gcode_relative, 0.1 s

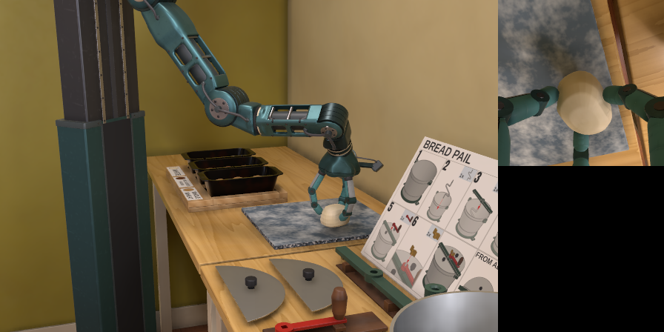R 524 119 68, -8 -3 -100, -4 -100 3, 54, tips 0 -35 152, 31 18 153, -30 18 152. Base. Camera 1064 -1164 529, -51 83 -24, 86 52 -1

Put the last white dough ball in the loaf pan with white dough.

G91 G1 X-0.1 Y0.0 Z10.8 A0.0 B0.0 C0.0 S38.7
